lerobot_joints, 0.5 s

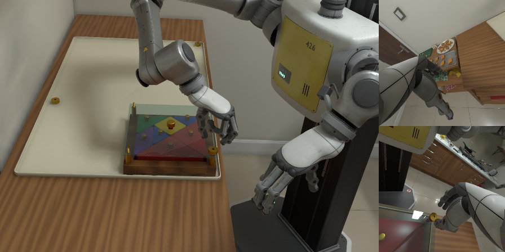R joints 103 34 -100 94 -32 55 97, 439 96 133, -1 0 -100, -73 69 1, 35, tips 14 25 134, 25 75 135, 7 76 135, -11 43 71. L joints 50 121 -44 141 84 -50 53, 472 424 234, 0 0 -100, -100 0 0, 104, tips 9 10 133, 25 -112 135, 6 -113 135, -11 -113 131. Torso joints 627. Base. Camera 942 896 810, -39 -73 -57, -90 43 6
{"right_j1.pos": 103.2, "right_j2.pos": 34.3, "right_j3.pos": -99.9, "right_j4.pos": 94.5, "right_j5.pos": -32.2, "right_j6.pos": 54.8, "right_j7.pos": 97.0, "right_grip.pos": 33, "right_thumb_x.pos": 14.4, "right_thumb_y.pos": 25.0, "right_thumb_z.pos": 133.6, "right_index_x.pos": 25.1, "right_index_y.pos": 75.5, "right_index_z.pos": 134.8, "right_middle_x.pos": 6.7, "right_middle_y.pos": 76.0, "right_middle_z.pos": 135.0, "right_ring_x.pos": -10.7, "right_ring_y.pos": 43.3, "right_ring_z.pos": 71.4, "left_j1.pos": 49.7, "left_j2.pos": 121.1, "left_j3.pos": -43.8, "left_j4.pos": 141.0, "left_j5.pos": 84.3, "left_j6.pos": -49.6, "left_j7.pos": 53.0, "left_grip.pos": 100, "left_thumb_x.pos": 8.8, "left_thumb_y.pos": 10.0, "left_thumb_z.pos": 133.1, "left_index_x.pos": 24.9, "left_index_y.pos": -112.4, "left_index_z.pos": 134.9, "left_middle_x.pos": 6.5, "left_middle_y.pos": -112.6, "left_middle_z.pos": 135.3, "left_ring_x.pos": -11.3, "left_ring_y.pos": -113.3, "left_ring_z.pos": 131.3, "t1.pos": 626.6, "forward.pos": 0.0, "left.pos": 0.0, "turn_left.pos": 0.0}

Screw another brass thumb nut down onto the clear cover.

{"right_j1.pos": 103.4, "right_j2.pos": 34.3, "right_j3.pos": -99.9, "right_j4.pos": 94.6, "right_j5.pos": -32.3, "right_j6.pos": 54.7, "right_j7.pos": 97.2, "right_grip.pos": 33, "right_thumb_x.pos": 14.3, "right_thumb_y.pos": 25.4, "right_thumb_z.pos": 133.9, "right_index_x.pos": 25.7, "right_index_y.pos": 74.9, "right_index_z.pos": 134.8, "right_middle_x.pos": 6.6, "right_middle_y.pos": 75.5, "right_middle_z.pos": 135.0, "right_ring_x.pos": -10.7, "right_ring_y.pos": 43.3, "right_ring_z.pos": 71.5, "left_j1.pos": 49.7, "left_j2.pos": 121.5, "left_j3.pos": -44.0, "left_j4.pos": 141.2, "left_j5.pos": 84.4, "left_j6.pos": -49.2, "left_j7.pos": 52.8, "left_grip.pos": 100, "left_thumb_x.pos": 8.8, "left_thumb_y.pos": 9.9, "left_thumb_z.pos": 133.1, "left_index_x.pos": 24.9, "left_index_y.pos": -112.4, "left_index_z.pos": 134.9, "left_middle_x.pos": 6.5, "left_middle_y.pos": -112.6, "left_middle_z.pos": 135.3, "left_ring_x.pos": -11.3, "left_ring_y.pos": -113.3, "left_ring_z.pos": 131.3, "t1.pos": 626.6, "forward.pos": -21.2, "left.pos": -52.1, "turn_left.pos": -9.2}
